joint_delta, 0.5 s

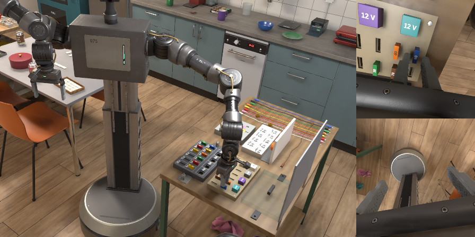R joints 138 26 -125 137 -52 22 -166, 379 -199 355, 0 0 -100, 0 -100 0, 110. L joints 73 62 -105 67 -60 4 -23, 465 600 36, 0 0 -100, 86 -50 0, 22. Torso joints 895. Base. Camera 1693 430 1169, -83 -4 -55, -9 99 6

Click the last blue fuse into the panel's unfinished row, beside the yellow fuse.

R500500500501500500501500 L477492501484527503496500 B500500500
